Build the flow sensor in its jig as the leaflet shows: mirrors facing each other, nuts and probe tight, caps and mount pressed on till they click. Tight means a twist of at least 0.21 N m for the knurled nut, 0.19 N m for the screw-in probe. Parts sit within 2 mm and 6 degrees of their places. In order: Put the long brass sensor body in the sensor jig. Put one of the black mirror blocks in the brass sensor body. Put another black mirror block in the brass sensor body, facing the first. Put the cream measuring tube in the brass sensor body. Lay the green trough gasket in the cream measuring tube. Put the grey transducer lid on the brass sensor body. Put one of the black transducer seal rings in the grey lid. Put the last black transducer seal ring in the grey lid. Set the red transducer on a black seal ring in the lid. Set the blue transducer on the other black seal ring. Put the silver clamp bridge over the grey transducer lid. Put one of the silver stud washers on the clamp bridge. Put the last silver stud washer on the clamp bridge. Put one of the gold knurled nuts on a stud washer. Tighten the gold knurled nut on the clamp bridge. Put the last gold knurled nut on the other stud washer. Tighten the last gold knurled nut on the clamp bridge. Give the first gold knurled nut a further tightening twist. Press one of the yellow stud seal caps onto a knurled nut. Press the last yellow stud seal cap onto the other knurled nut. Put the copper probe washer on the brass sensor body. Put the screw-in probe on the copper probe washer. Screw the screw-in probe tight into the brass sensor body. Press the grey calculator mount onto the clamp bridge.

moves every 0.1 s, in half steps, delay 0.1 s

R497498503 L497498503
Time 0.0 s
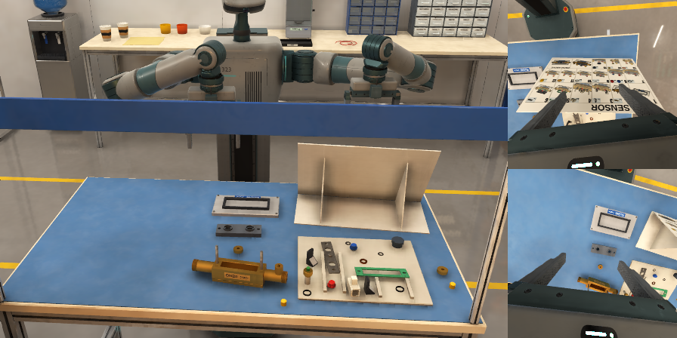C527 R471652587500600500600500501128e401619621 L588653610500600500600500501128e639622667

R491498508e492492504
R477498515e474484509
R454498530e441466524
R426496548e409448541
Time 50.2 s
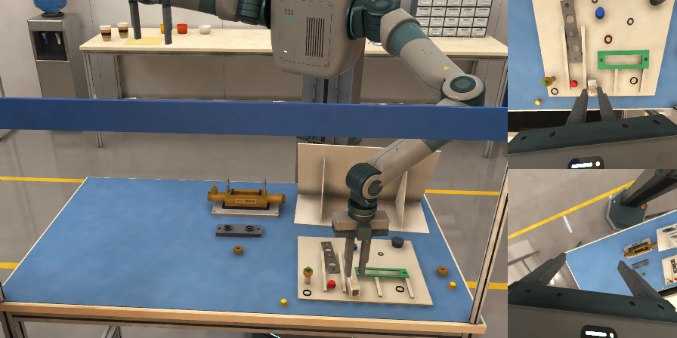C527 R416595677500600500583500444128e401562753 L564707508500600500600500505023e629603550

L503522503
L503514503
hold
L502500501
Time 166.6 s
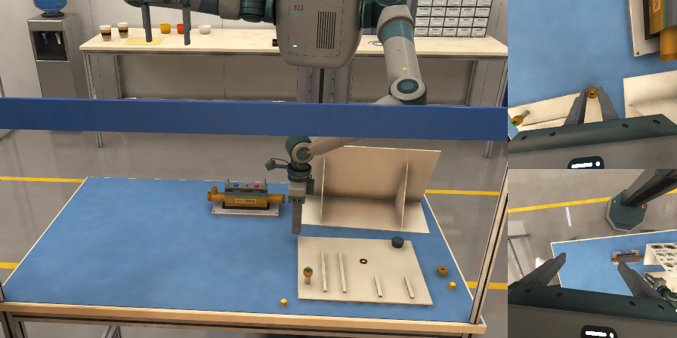C527 R430595670500600500595500468128e395562739 L532713569500600500516500599028e609617591

hold
hold
hold
L492492504500488500500
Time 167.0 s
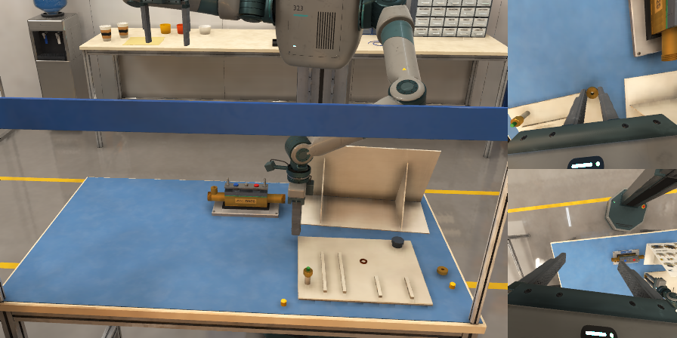C527 R430595669500600500595500468128e395562739 L532713569500600500516500599028e609617591

L478486505500472500500
L454476508500442500500
L436464514500418500500
L429456529500398500500
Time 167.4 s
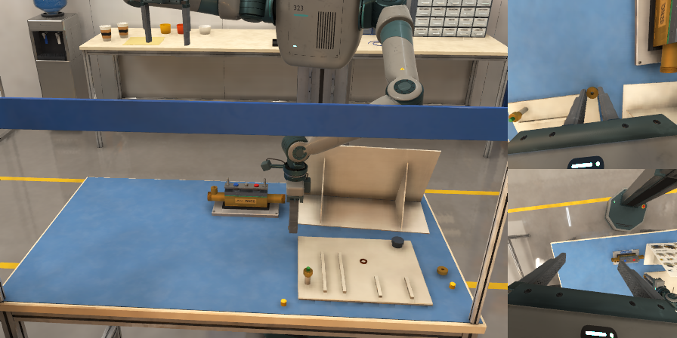C527 R430595669500600500595500468128e395562739 L527711569500600500495500600028e604617592

L429452548497388500500
L444452568497386500500e463522516
L460452582500384500500e477530518
L472452589502384501500
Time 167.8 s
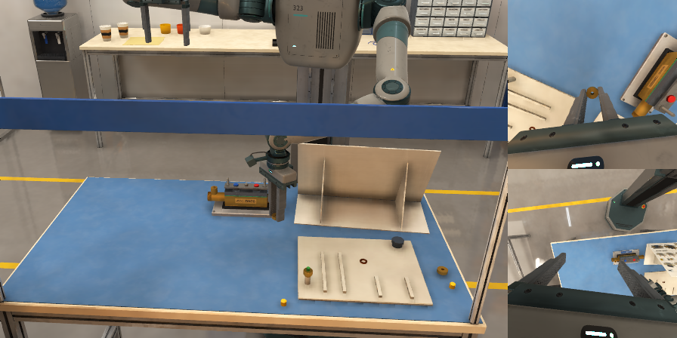C527 R429595669500600500595500468128e395562739 L515703578500600500435500576028e597620594

L482452590502384501500
L488452592500386500500
L490452593500386500500
L493454596501386498500
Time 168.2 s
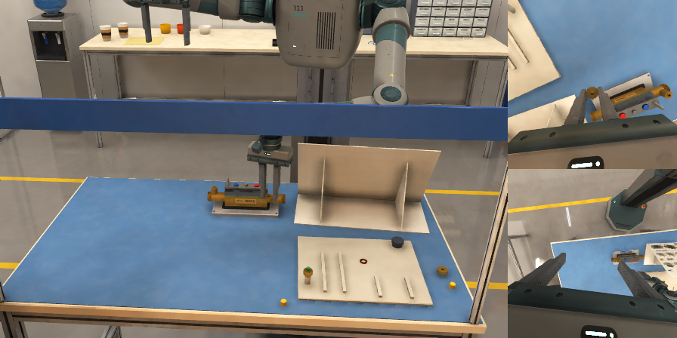C527 R430595669500600500595500468128e395562738 L511695593499600499402500519028e597625597

L493456596501386498500
L494464589501392498500e477534528
L496476577500404500500e477532528
L497490560500426500500
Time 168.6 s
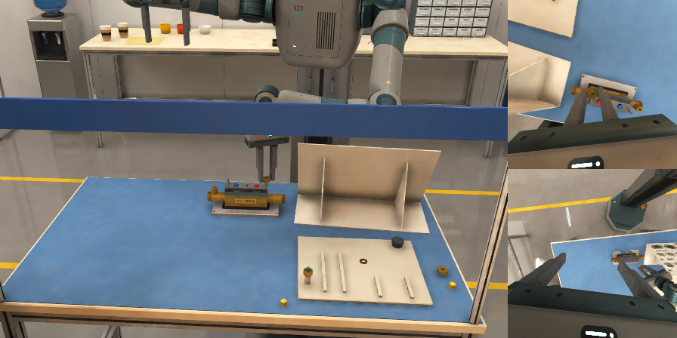C527 R429595669500600500595500468128e395562738 L510688609500600499411500455028e594632602

L500504544500446500500
L500510528500466500500
L502512517
L502506507502494501500
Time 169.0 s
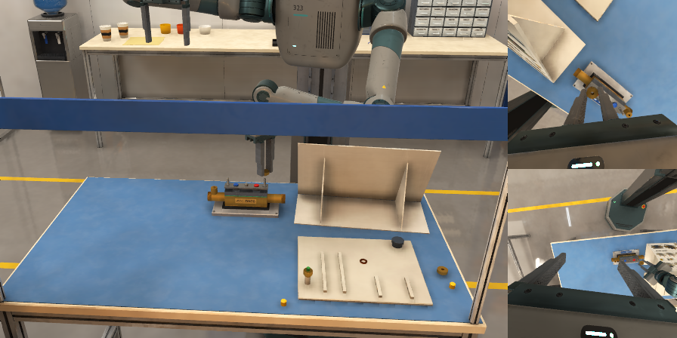C527 R430595669500600500595500468128e395562738 L509689616500600499429500430028e592636605

hold
hold
L503498503500500500500
hold
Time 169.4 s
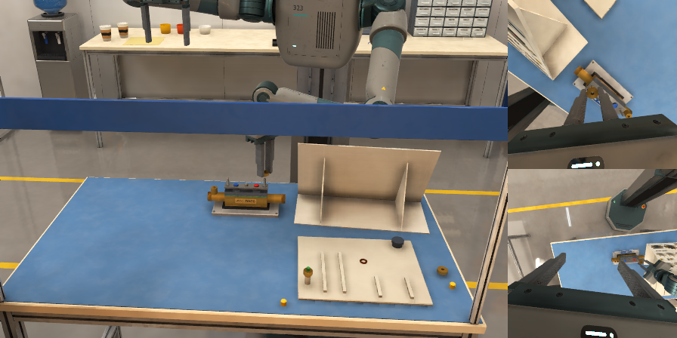C527 R430595669500600500595500468128e395562738 L509689616500600500430500429028e592636605

hold
L502498501
hold
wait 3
L503506503500498500500
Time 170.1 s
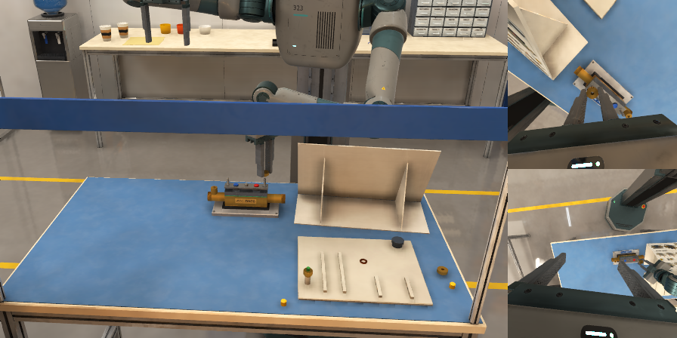C527 R430595669500600500595500468128e395562738 L509689616500600500430500429028e592636605

L503514503
L503518503
L503518500
L503524500
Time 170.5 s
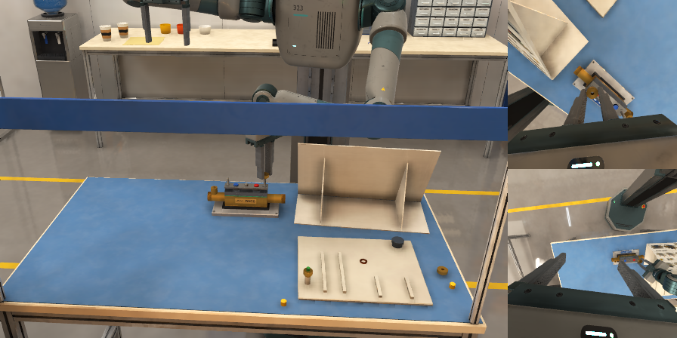C527 R430595669500600500595500468128e395562738 L509692616500600500431500428028e592638606

L503530500
L503528503
L503520503
L503510503
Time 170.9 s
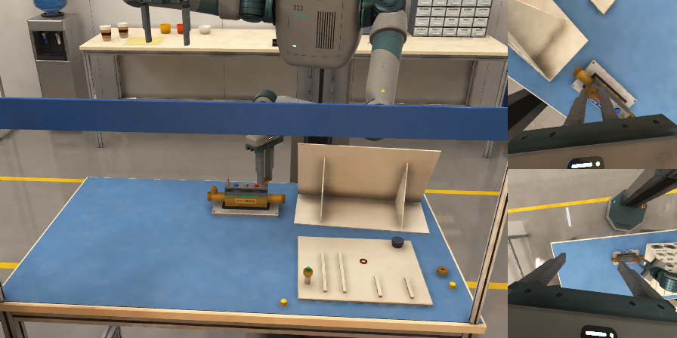C527 R430595669500600500595500468128e395562738 L509697616500600500431500428028e593639608

hold
hold
L502502501500546500500
L502502501500594500500
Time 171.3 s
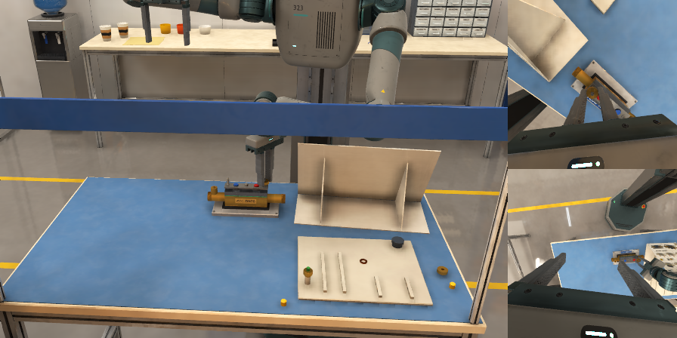C527 R430595669500600500595500468128e395562738 L509698616500600500427500432028e593639607

L502502501500628500500
L502502501500640500500
L502502501500642500500
L502502501500642500500
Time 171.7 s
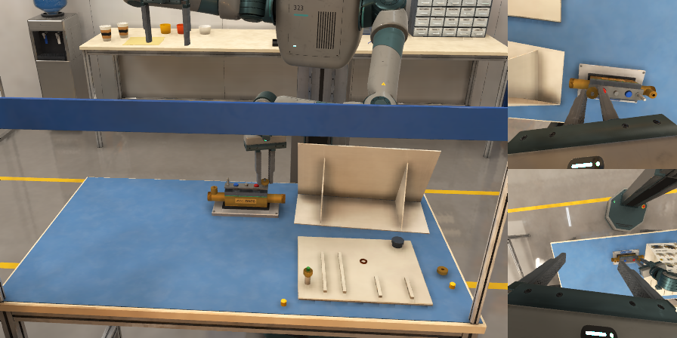C527 R430595669500600500595500468128e395562738 L509698616500600500400500503028e592630601

L502502501500642500500
L502502501500642500500
L502500501502644501500
L502500501502644501500
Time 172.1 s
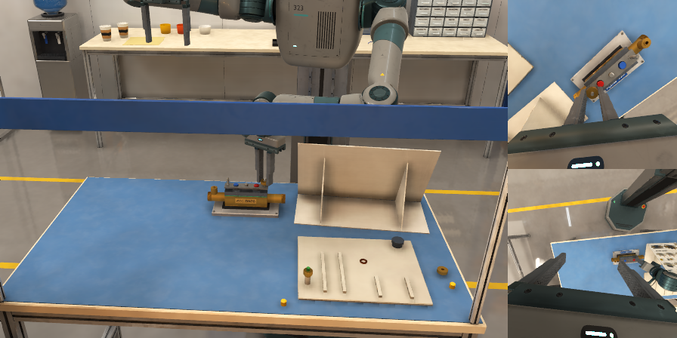C527 R430595669500600500595500468128e395562738 L509698616501600500436500577028e591621596

L502500501502642501500
L502500501500642500500
L502500501499642502500
L502500501500642500500
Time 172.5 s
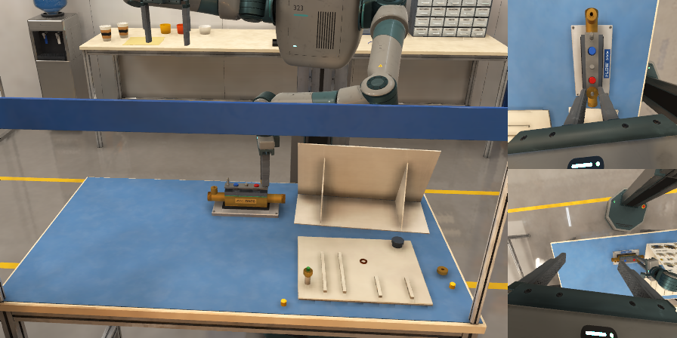C527 R430595669500600500595500468128e395562738 L509698616500600500515500599028e589613593

L500500503500642500500
L500500503500642500500
L500500503502642501500
L502500504502642501500
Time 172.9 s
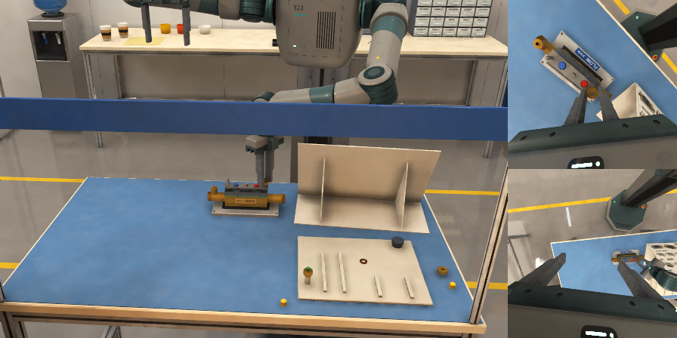C527 R430595669500600500595500468128e395562738 L509698616500600500583500555028e586606591

L502500504500642500500
L502500504500642500500
L503500503500644500500
L503500503500644500500
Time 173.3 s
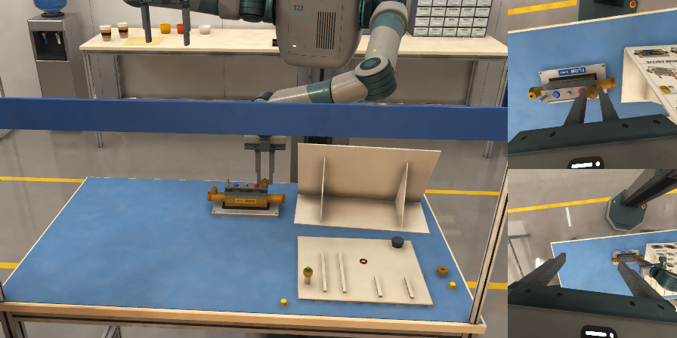C527 R430595669500600500595500468128e395562738 L509698616500600500597500474028e584600590

L503500503500642500500
L503500503500642500500
L503500503500642500500
L503500503500634500500
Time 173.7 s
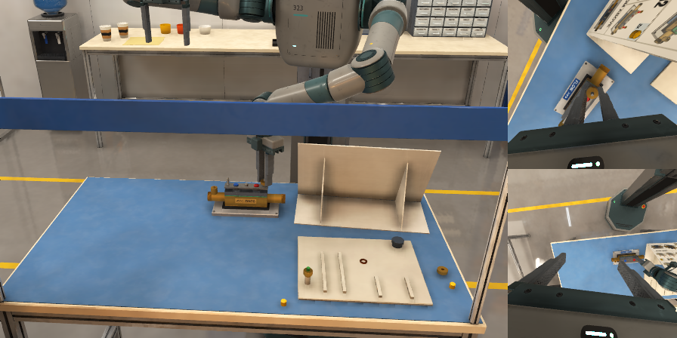C527 R430595669500600500595500468128e395562738 L509698616500600500545500411028e581594589

L503500503500596500500e483478502
hold
L503500503500518500500
hold
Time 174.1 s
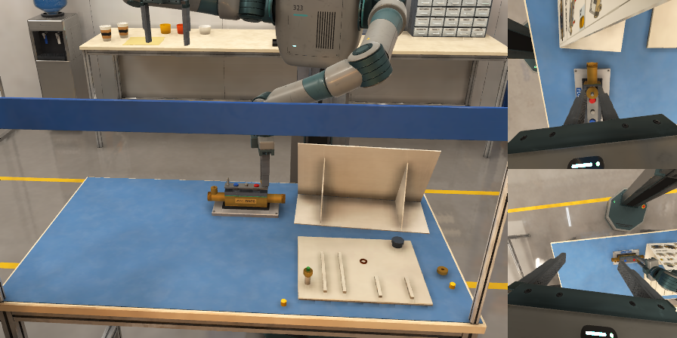C527 R429595669500600500595500468128e395562738 L509698616500600500505500400028e580591589

hold
hold
L503500503500500500514
L503500503500500500507
hold
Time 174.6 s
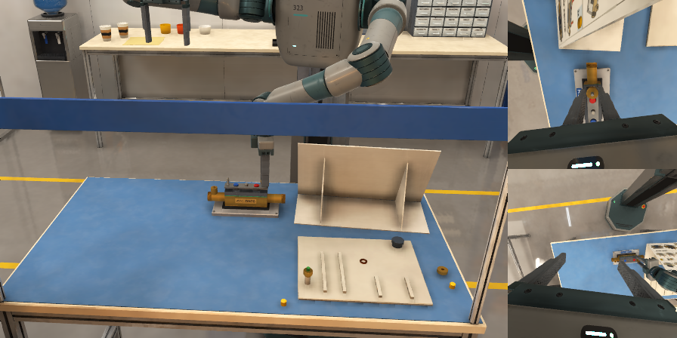C527 R430595669500600500595500468128e395562738 L509698616500600500504500400042e580591589

hold
L502498501500474500500
L502498501500428500500
L503498500500388500500
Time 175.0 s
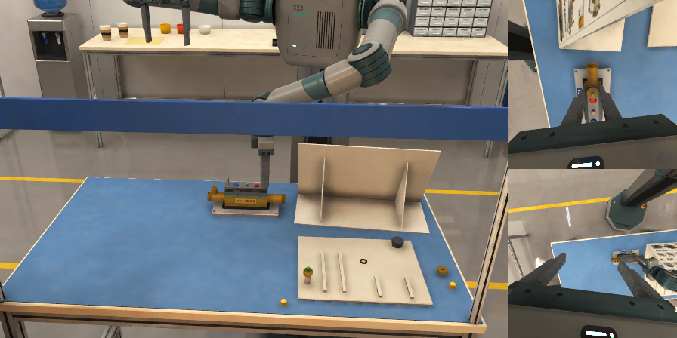C527 R430595669500600500595500468128e395562738 L509698616500600500512500401035e580592590

L503498500500366500500
L502498501500358500500
L503498503500356500500
L503498503500356500500
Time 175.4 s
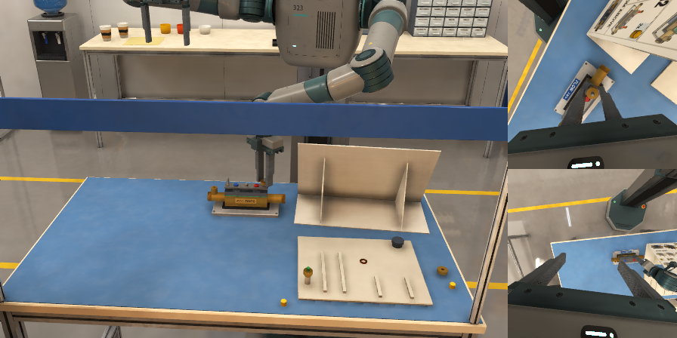C527 R430595669500600500595500468128e395562738 L509698616500600500578500437035e583598590

L503498500499356502500
L504500501500356500500
L502498501500358500500
L502498501500358500500
